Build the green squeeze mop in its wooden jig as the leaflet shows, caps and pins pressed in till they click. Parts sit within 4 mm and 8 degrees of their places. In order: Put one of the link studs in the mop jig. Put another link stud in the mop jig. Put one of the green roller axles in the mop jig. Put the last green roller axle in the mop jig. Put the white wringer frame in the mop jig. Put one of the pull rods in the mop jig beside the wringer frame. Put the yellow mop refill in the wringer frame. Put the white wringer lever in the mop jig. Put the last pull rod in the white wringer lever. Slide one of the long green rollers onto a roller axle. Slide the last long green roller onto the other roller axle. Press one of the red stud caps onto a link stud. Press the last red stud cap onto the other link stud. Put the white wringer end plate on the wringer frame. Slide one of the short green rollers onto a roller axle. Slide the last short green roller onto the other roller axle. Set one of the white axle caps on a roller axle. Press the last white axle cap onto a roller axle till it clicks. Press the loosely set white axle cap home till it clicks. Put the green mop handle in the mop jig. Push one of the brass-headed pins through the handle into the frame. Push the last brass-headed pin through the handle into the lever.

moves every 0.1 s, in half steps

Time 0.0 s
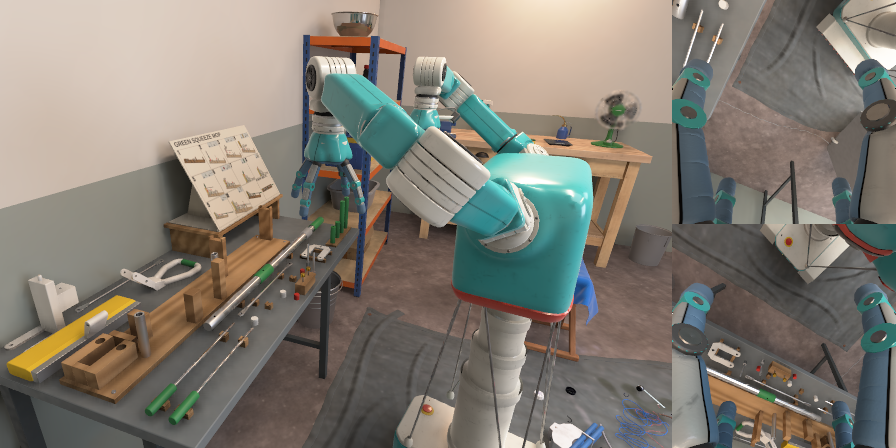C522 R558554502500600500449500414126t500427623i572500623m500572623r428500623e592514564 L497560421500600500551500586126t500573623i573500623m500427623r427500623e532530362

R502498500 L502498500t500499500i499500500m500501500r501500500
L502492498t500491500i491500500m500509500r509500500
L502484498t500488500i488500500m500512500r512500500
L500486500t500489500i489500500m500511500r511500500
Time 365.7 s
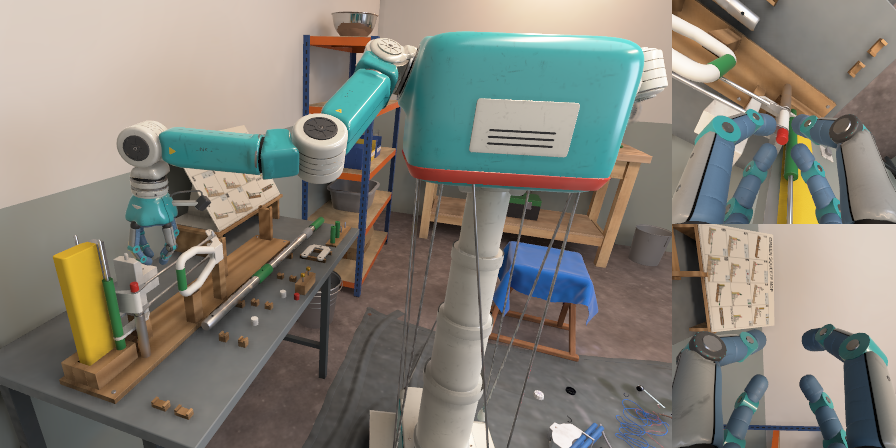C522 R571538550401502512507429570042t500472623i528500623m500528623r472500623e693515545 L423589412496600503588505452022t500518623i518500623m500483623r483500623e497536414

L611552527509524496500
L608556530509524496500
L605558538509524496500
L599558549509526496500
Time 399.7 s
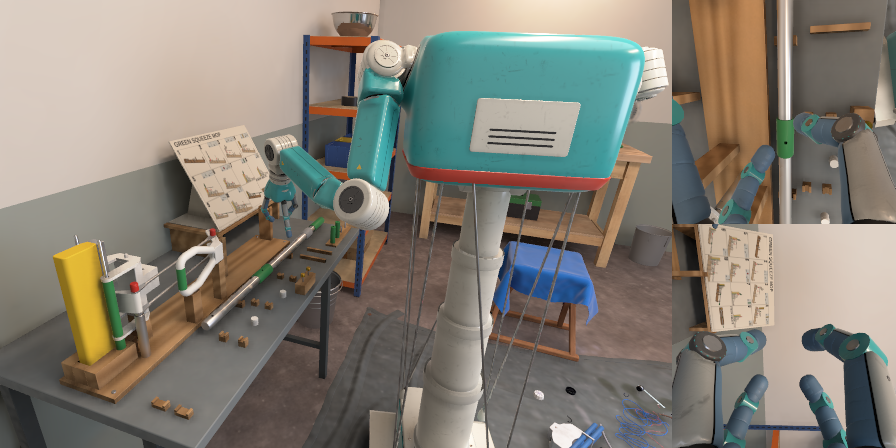C522 R571538550401502512507429570042t500472623i528500623m500528623r472500623e693516545 L466604508494596526592495538026t500519623i596500608m500480623r408500612e516568440

L574532587508526501500
L574528587508526501500
L574526587508526503500
L572524586508526503500
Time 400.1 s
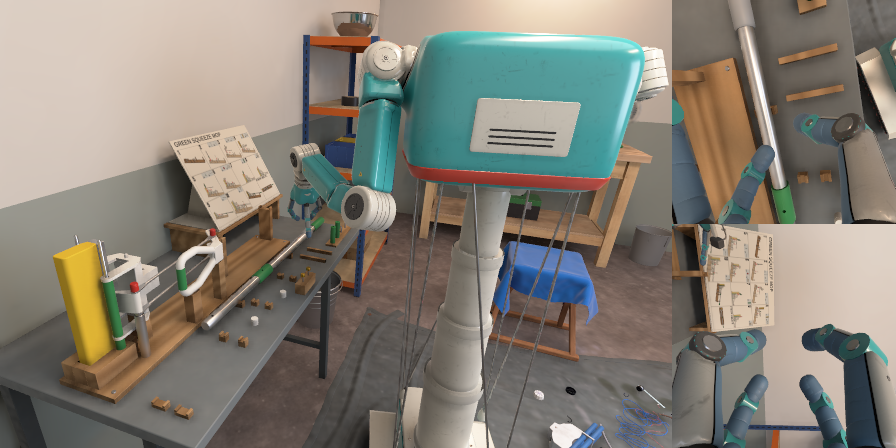C522 R571538550401502512507429570042t500472623i528500623m500528623r472500623e693516545 L483610528498595532598496518026t500519623i596500608m500480623r408500612e521573449

L568522582508524503500
L562522574508522503500
L555518565508520503500
L547514553506516503500
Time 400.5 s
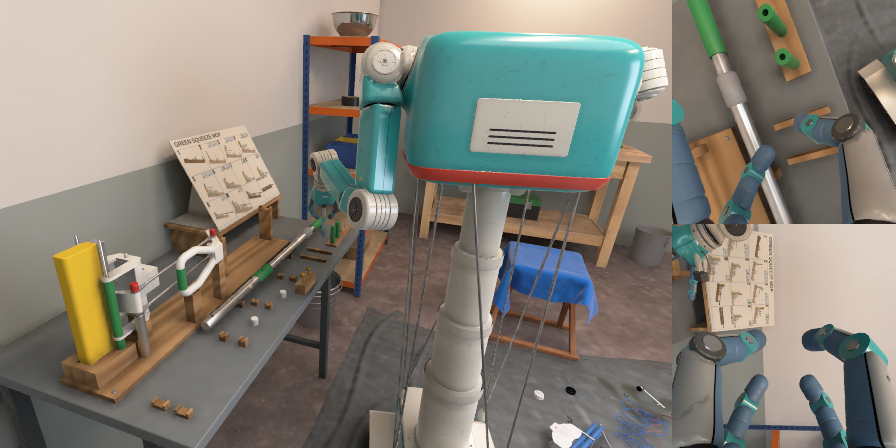C522 R571538550401502512507429570042t500472623i528500623m500528623r472500623e693515545 L497616545502593537600498501026t500519623i596500608m500480623r408500612e524577458

L537512543504514501500
L528508534504510501500
L518504522502506500500
hold
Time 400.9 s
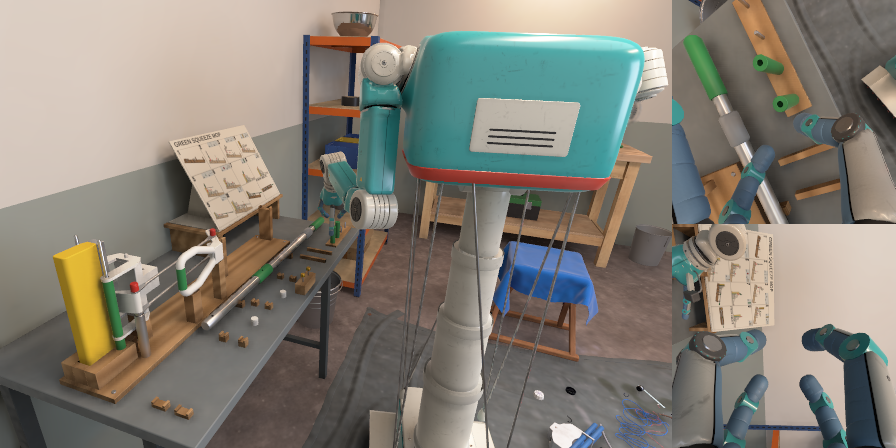C522 R571538550401502512507429570042t500472623i528500623m500528623r472500623e693516545 L504618553504592539600499493026t500519623i596500608m500480623r408500612e525578463

hold
L498498498502500500500
L498498498
hold
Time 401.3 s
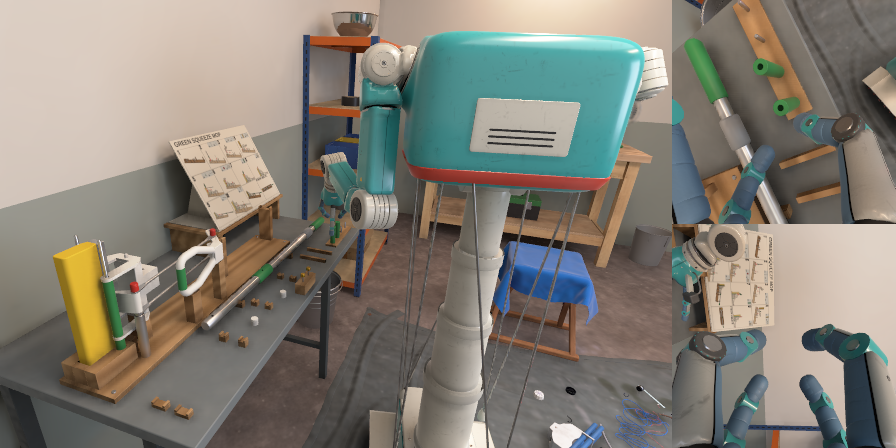C522 R571538550401502512507429570042t500472623i528500623m500528623r472500623e693516545 L504618553504592540600499493026t500519623i596500608m500480623r408500612e525578463

L498508502t500503500m500497500
L498526512
L496542520t500503500
L498548522
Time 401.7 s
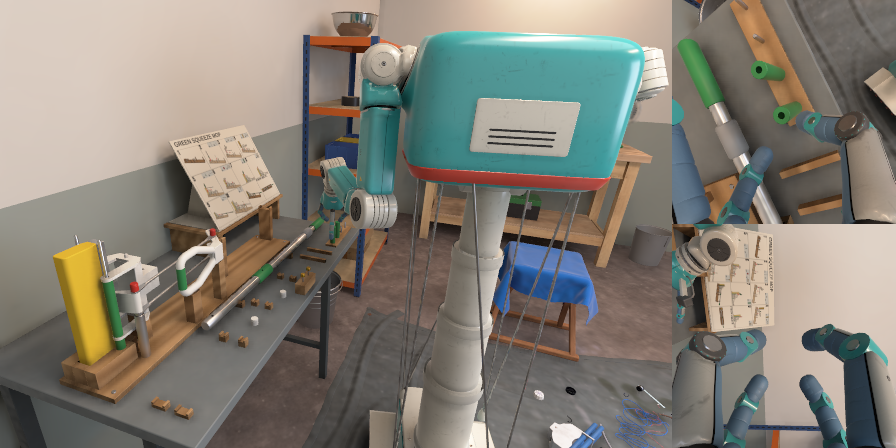C522 R571538550401502512507429570042t500472623i528500623m500528623r472500623e693516545 L504624556504592540600499492031t500522623i596500608m500478623r408500612e525579465

L499546518
L499536514
L501522508
hold
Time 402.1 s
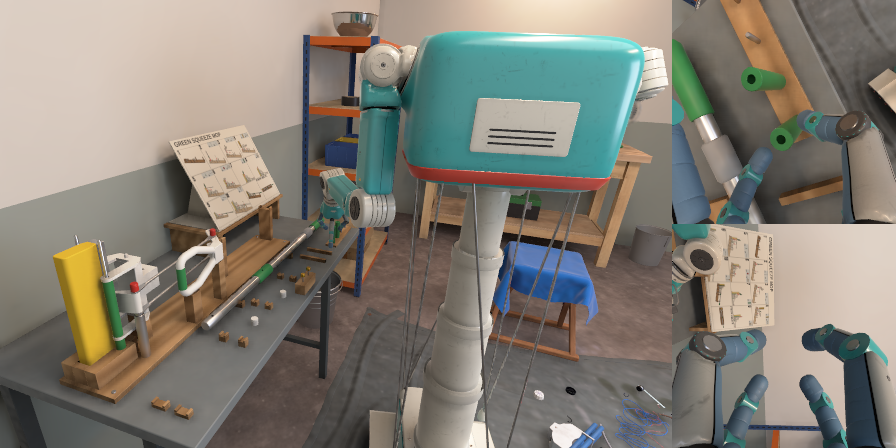C522 R571538550401502512507429570042t500472623i528500623m500528623r472500623e693516545 L504632559504592540600499492032t500523623i596500608m500477623r408500612e525579469

hold
hold
L498498498
Lt500496500m500504500
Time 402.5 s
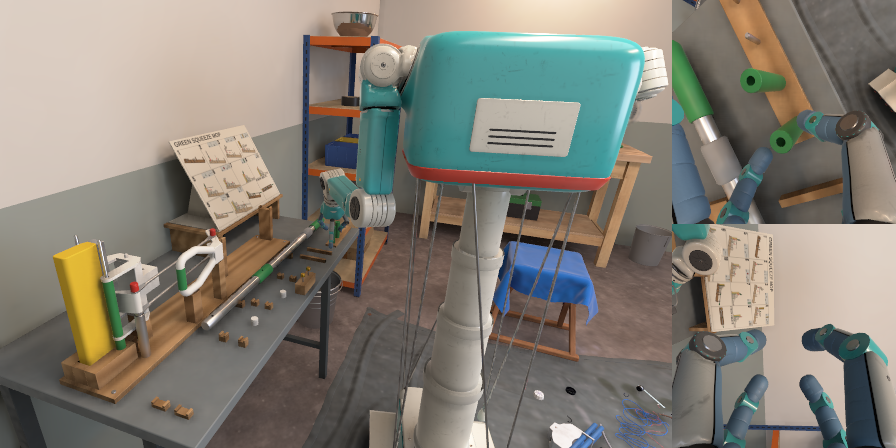C522 R571538550401502512507429570042t500472623i528500623m500528623r472500623e693516545 L504632559504592540600499492032t500523623i596500608m500477623r408500612e525579469

Lt500494500m500506500
hold
Lt500494500m500506500
Lt500494500m500506500
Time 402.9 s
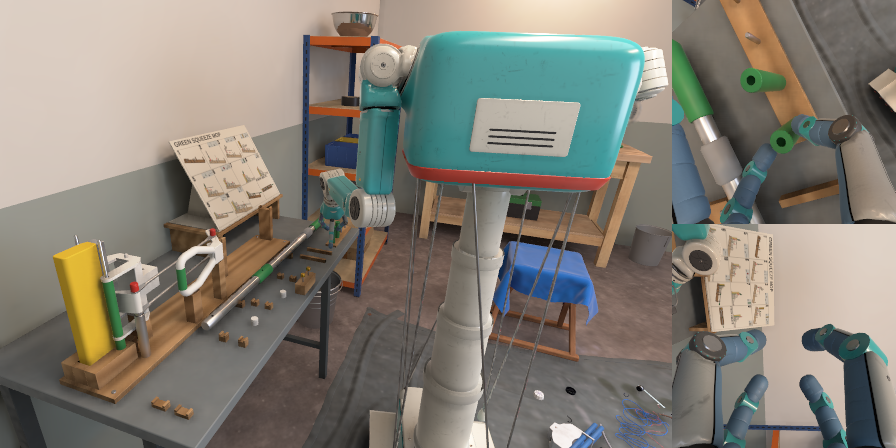C522 R571538550401502512507429570042t500472623i528500623m500528623r472500623e693516545 L504632560504592540600499492021t500517623i596500608m500483624r408500612e525579469

Lt500495500m500506500
Lt500494500m500506500
Lt500498499m500504498
Lt500495497i497500503m500508496r498500498
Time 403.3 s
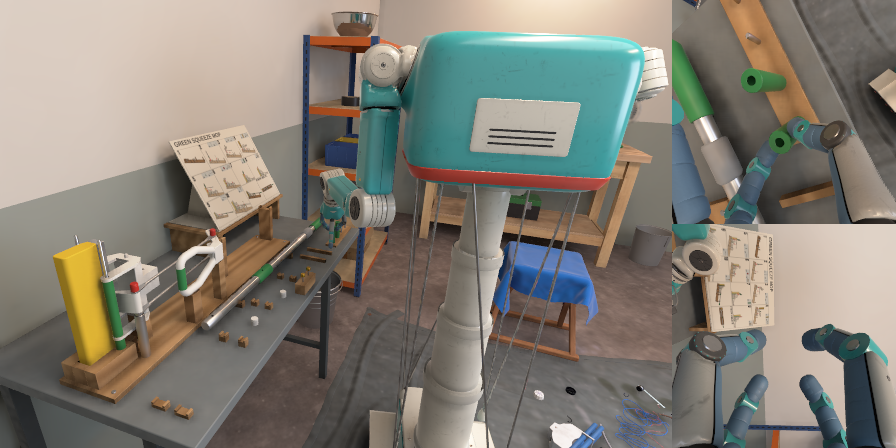C522 R571538550401502512507429570042t500472623i528500623m500528623r472500623e693516545 L504632560504592540600499492014t500513624i596500608m500486625r408500612e525579469

Li495500504r499500500
Lt500493497i495500504m500509496r501500500
Li495500504r501500500
Li495500504r503500502
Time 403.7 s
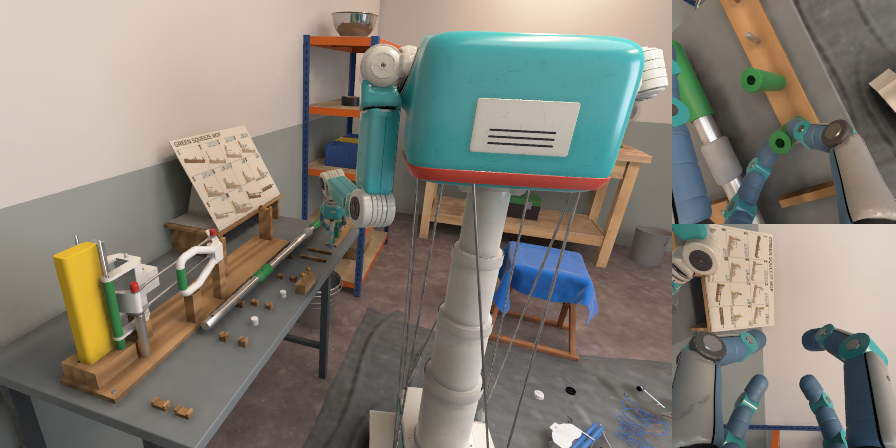C522 R571538550401502512507429570042t500472623i528500623m500528623r472500623e693516545 L504632560504592540600499492013t500512624i591500613m500486624r410500613e525579469

Li495500504r505500503
hold
hold
L500496498i500500499r502500502
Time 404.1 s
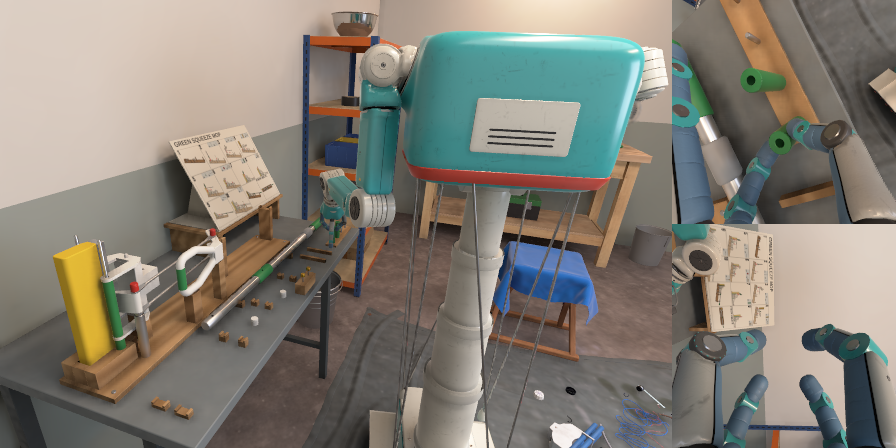C522 R571538550401502512507429570042t500472623i528500623m500528623r472500623e693516545 L504632560504592540600499492013t500512624i587500616m500486624r414500616e525579469

hold
Li500500499
Li498500501
hold
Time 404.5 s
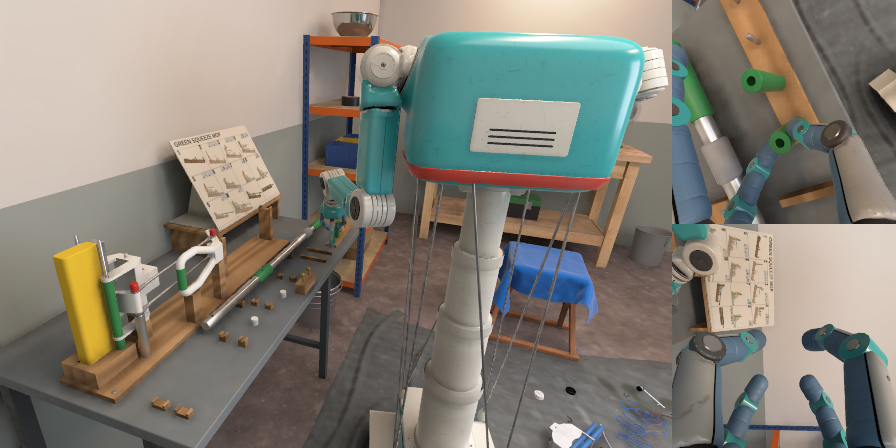C522 R571538550401502512507429570042t500472623i528500623m500528623r472500623e693516545 L504632560504592540600499492013t500512624i586500616m500486624r415500617e525579469

L498490498
L498476498
L499460496
L499444496
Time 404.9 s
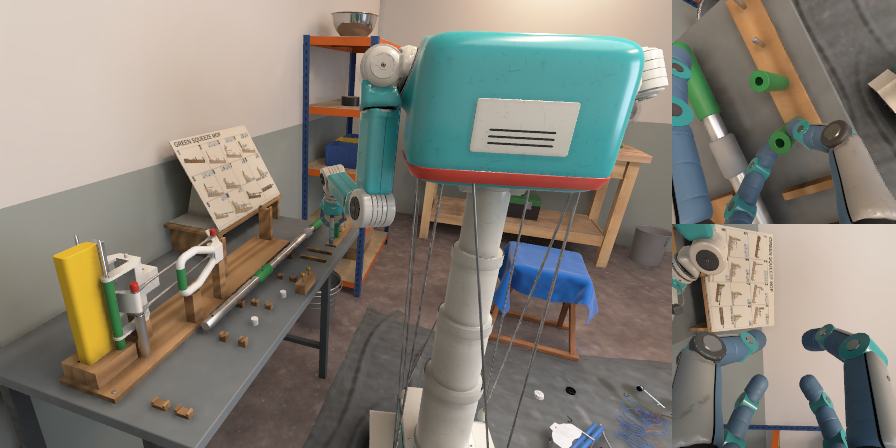C522 R571538550401502512507429570042t500472623i528500623m500528623r472500623e693516545 L504628559504592540600499492013t500512624i584500617m500486624r415500617e525579469

L492432497498498500500
L480424496498496500500
L462422495500492500500
L444424496502488500500
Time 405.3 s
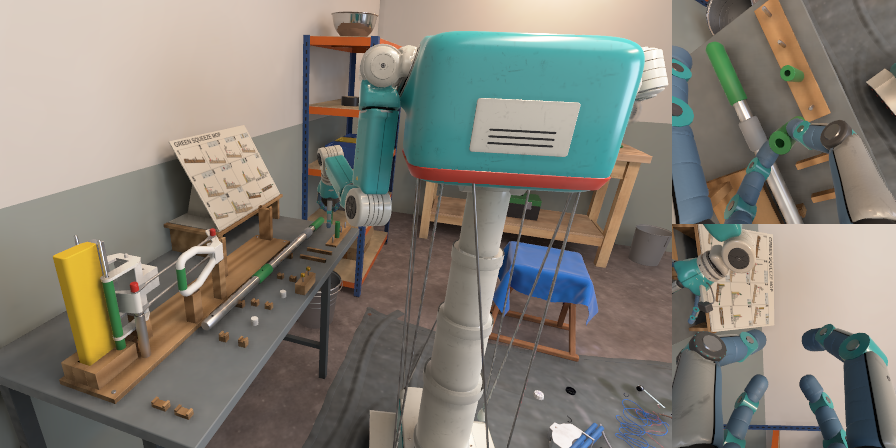C522 R571538550401502512507429570042t500472623i528500623m500528623r472500623e693516545 L499612559502592539600499496013t500512624i584500617m500486624r415500617e522579471

L432428494500484500500
L425432490500482500500e447498535
L421436487500482500500
L416440481500482500500
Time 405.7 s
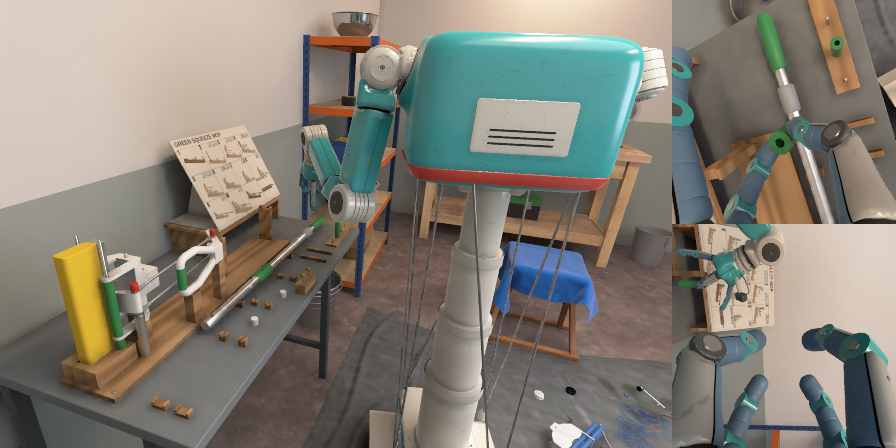C522 R571538550401502512507429570042t500472623i528500623m500528623r472500623e693516545 L483598558497592539600500509013t500512624i584500617m500486624r415500617e511579476

L413444476502482500500
L410448469500480500500
L407454465500478500500
L406458460500480500500
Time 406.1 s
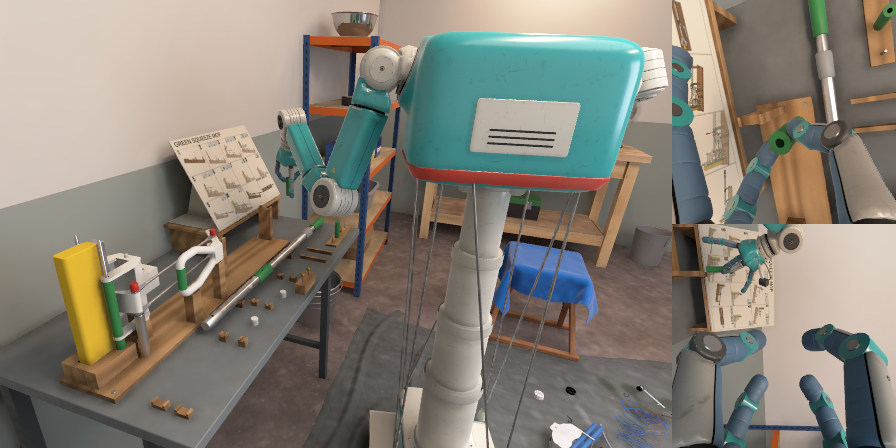C522 R571538550401502512507429570042t500472623i528500623m500528623r472500623e693515545 L463587552491592538597500524013t500512624i584500617m500486624r415500617e500576479

L409462453500480500500e442476493
L410464447500480500500e429464465
L413466443502480500500e421454443
L416468440502480500500e431452445
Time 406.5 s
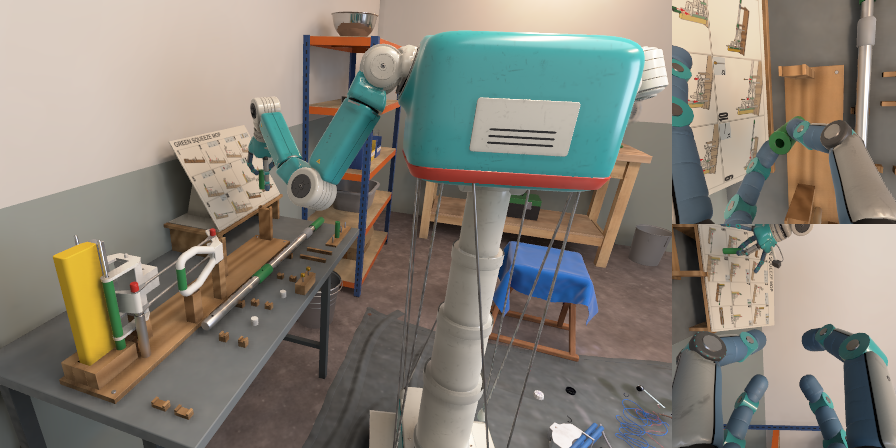C522 R571538550401502512507429570042t500472623i528500623m500528623r472500623e693516545 L443579541485592537592500539013t500512624i584500617m500486624r415500617e486569471

L419472434500480500500e454464463
L421472431500482500500e463466467
L424474427500482500500e465460459
L427476423500482500500e472464462
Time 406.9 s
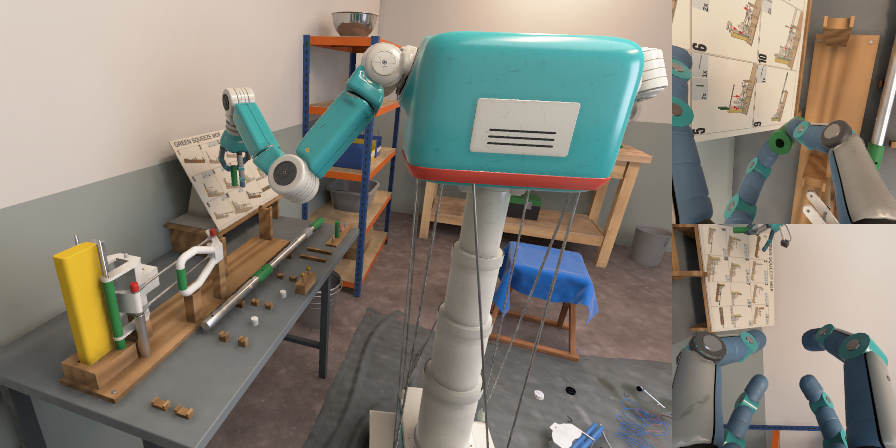C522 R571538550401502512507429570042t500472623i528500623m500528623r472500623e693516545 L426573526480592534586500552013t500512624i584500617m500486624r415500617e477560460

L430478418500482502500
L434478415500482502500
L437478413500482500500
L441480410500484500500
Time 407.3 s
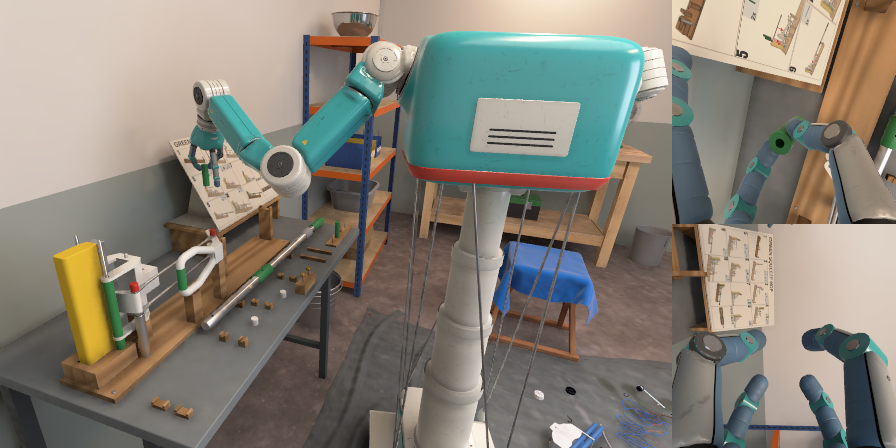C522 R571538550401502512507429570042t500472623i528500623m500528623r472500623e693516545 L411569508475592531578500563013t500512624i584500617m500486624r415500617e474555452

L446482407500484500500
L448482405500482500500
L453482404500484500500
L459484401500484500500
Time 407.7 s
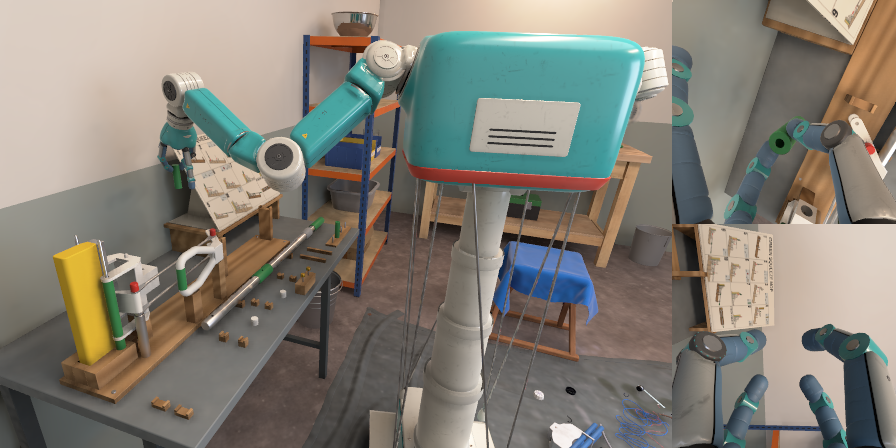C522 R571538550401502512507429570042t500472623i528500623m500528623r472500623e693516545 L400565488472592528569499572013t500512624i584500617m500486624r415500617e473549445

L462486397498484502500
L466486396498484502500
L471484395500484500500
L475486394500484500500
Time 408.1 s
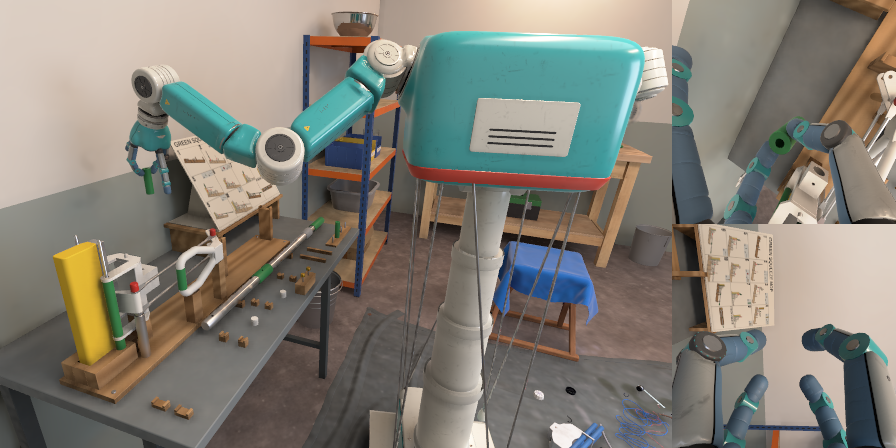C522 R571538550401502512507429570042t500472623i528500623m500528623r472500623e693516545 L393562465468592524560500580013t500512624i584500617m500486624r415500617e473543438

L477486394500486500500
L481488393500486500500
L485488392500484500500
L490488390498484500500e502476480
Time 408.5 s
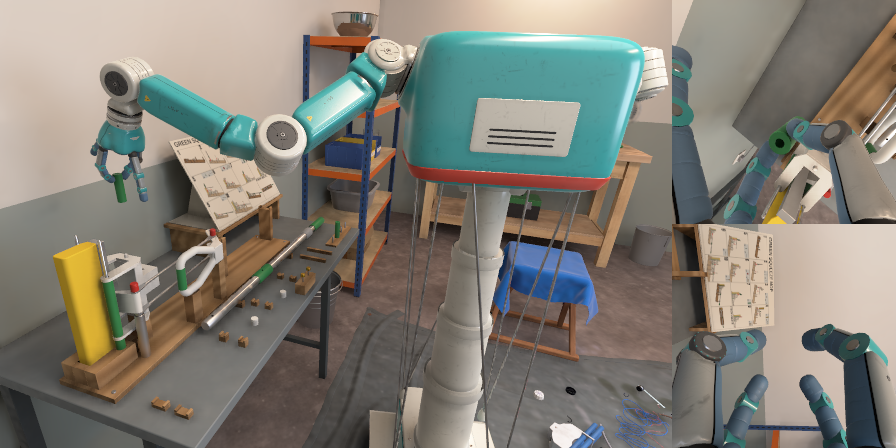C522 R571538550401502512507429570042t500472623i528500623m500528623r472500623e693516545 L389559442466592521550499586013t500512624i584500617m500486624r415500617e474536431

L493488393498486502500
L499490396500488500500
L502490403500488500500
L499490416498488500500
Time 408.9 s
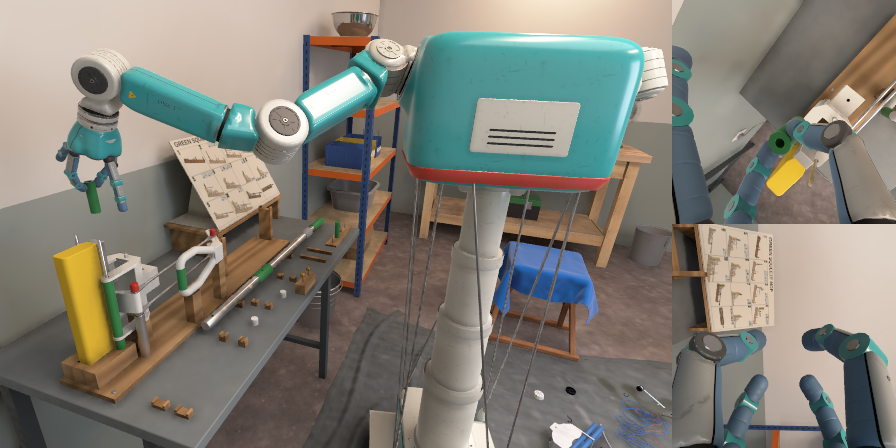C522 R571538550401502512507429570042t500472623i528500623m500528623r472500623e693516545 L389556419464592517542500591012t500512624i584500617m500486624r415500617e474529426

L499492431498490500500
L500496447500494500500
L499498463500496500500
L497498481
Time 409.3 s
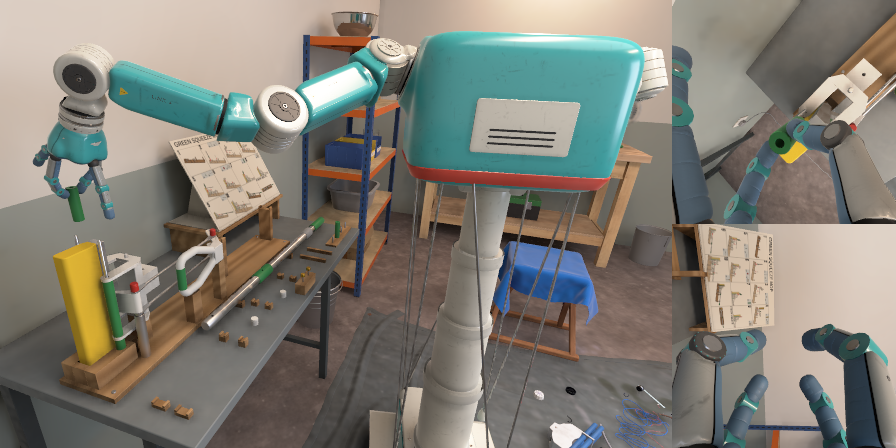C522 R571538550401502512507429570042t500472623i528500623m500528623r472500623e693516545 L389555408463592515537500593012t500512624i584500617m500486624r415500617e474524424

L497498493
hold
hold
hold
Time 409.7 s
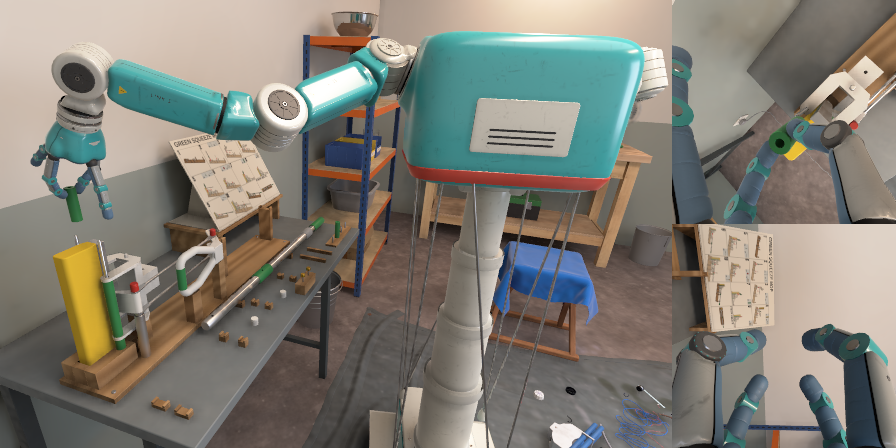C522 R571538550401502512507429570042t500472623i528500623m500528623r472500623e693516545 L389555407463592514537500593012t500512624i584500617m500486624r415500617e474524424

hold
L497502495
L495502495
hold
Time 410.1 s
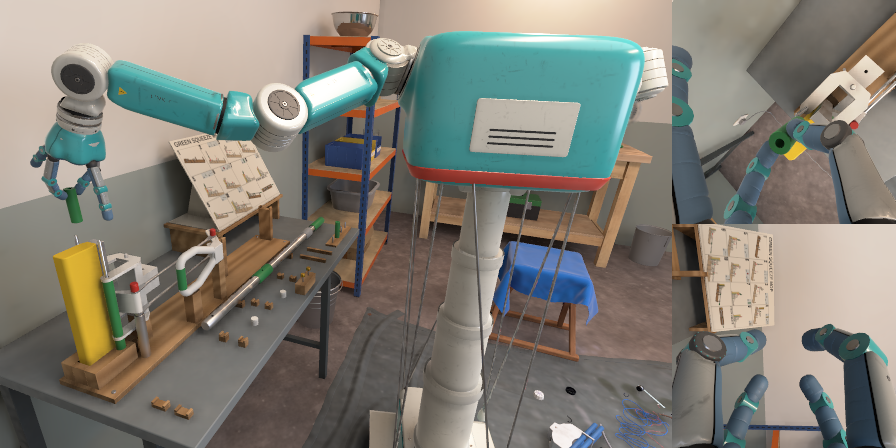C522 R571538550401502512507429570042t500472623i528500623m500528623r472500623e693516545 L389556407463592514537500593012t500512624i584500617m500486624r415500617e473523424

hold
hold
L496500497
L496506497
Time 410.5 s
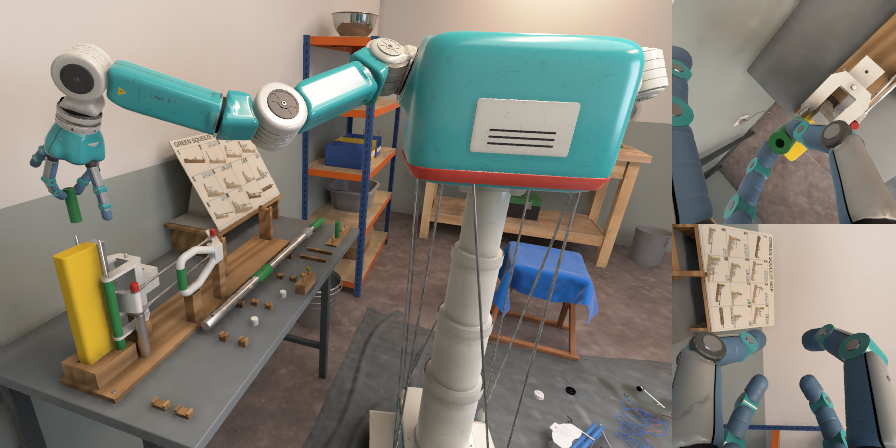C522 R571538550401502512507429570042t500472623i528500623m500528623r472500623e693516545 L389556407463592514537500593012t500512624i584500617m500486624r415500617e473523424

L494510497
L495510495
L492510497
L492510497
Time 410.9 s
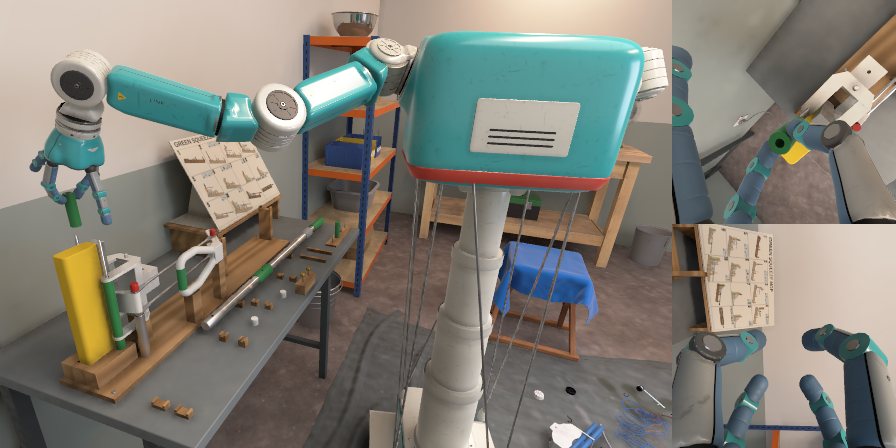C522 R571538550401502512507429570042t500472623i528500623m500528623r472500623e693516545 L388558407463592514537500593012t500512624i584500617m500486624r415500617e473524425

L494510497
L495510495
L495510495502500502500
L492510497
